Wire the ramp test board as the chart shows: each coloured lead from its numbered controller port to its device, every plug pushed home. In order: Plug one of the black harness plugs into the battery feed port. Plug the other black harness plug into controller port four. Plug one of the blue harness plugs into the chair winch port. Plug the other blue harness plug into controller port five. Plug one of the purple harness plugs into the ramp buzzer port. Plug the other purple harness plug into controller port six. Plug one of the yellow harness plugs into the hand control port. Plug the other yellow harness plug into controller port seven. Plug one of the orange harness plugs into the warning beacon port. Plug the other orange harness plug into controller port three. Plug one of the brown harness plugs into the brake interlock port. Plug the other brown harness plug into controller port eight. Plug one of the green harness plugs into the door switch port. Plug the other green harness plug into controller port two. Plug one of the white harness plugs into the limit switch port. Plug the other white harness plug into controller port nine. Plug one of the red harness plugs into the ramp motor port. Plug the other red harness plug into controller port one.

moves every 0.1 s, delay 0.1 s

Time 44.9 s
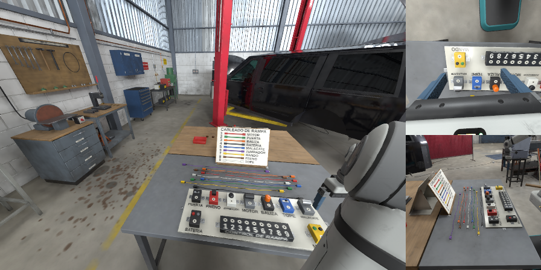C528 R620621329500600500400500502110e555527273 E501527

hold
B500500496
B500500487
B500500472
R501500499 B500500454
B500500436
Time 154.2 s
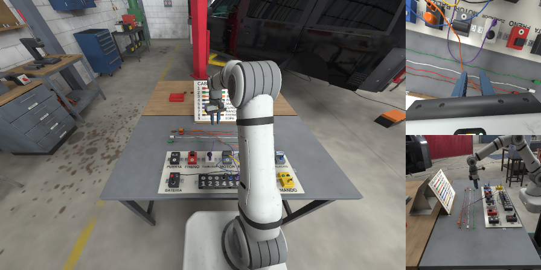C547 R516632399504598482403500476024e527539324 E500546

R456501532481548503500
R456501532482548507500
R457502532483547510500
R458504531484546513500
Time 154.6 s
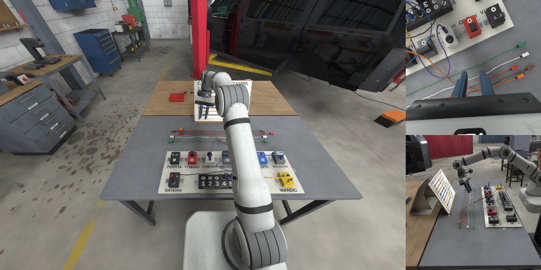C547 R497633412482590460409501542024e523563345 E500546

R460514529487543515500
R462527527490539516500
R465541523492535516500
R468551521494532516500
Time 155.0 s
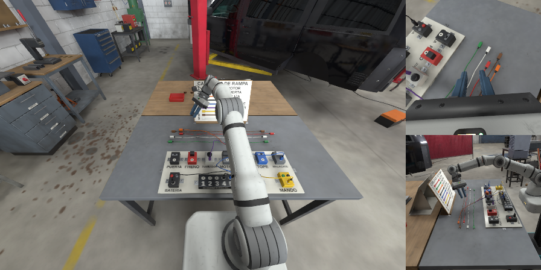C547 R480638423445576465448500585024e525578353 E500546

R470554519496530515500
R473551517498528514500
R480539514499522511500
R488526510500515508500
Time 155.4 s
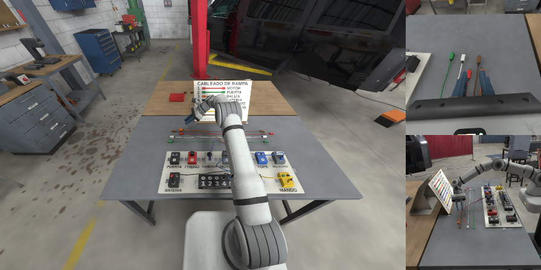C547 R467659431421560488486501599024e525583355 E500546

R496513506501508504500
hold
hold
R501499500500501500500
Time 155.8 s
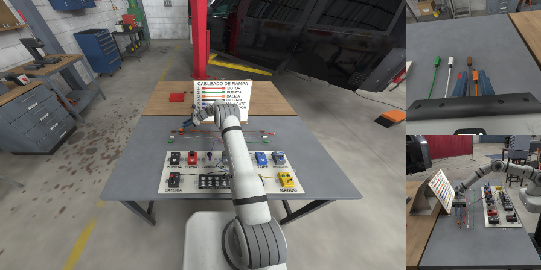C547 R464666434416554499499500600024e524586355 E500546

hold
hold
R497503500
R494508501
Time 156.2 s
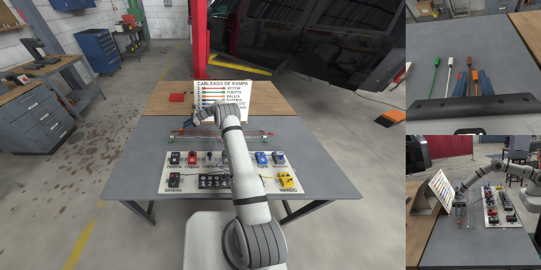C547 R464666434416554500500500600024e524585355 E500546

R490514501
R488518501
R489519501500499501500
R491518500
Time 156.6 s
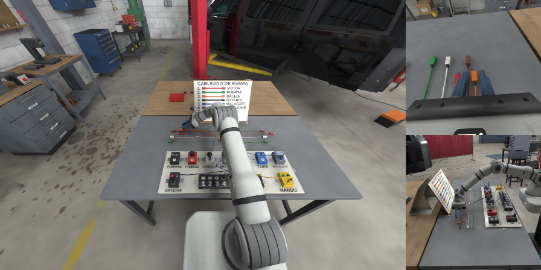C547 R460672434416554500500500600024e521592357 E500546

R495514500
R497509500
R499504500
hold
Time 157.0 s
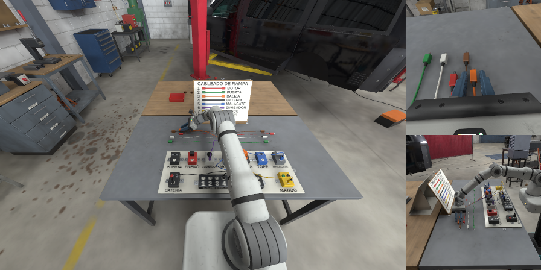C547 R458677434416554499499500600024e521596358 E500546

hold
R500500499500500500476
hold
hold
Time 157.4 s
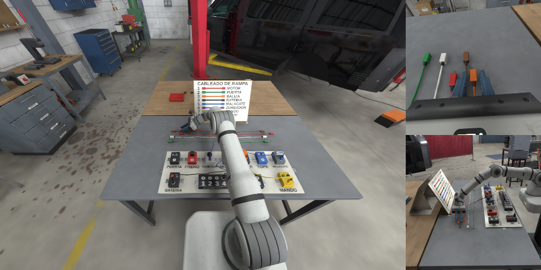C547 R458678434415553499499500600024e521596358 E500546

R500500500
hold
hold
hold
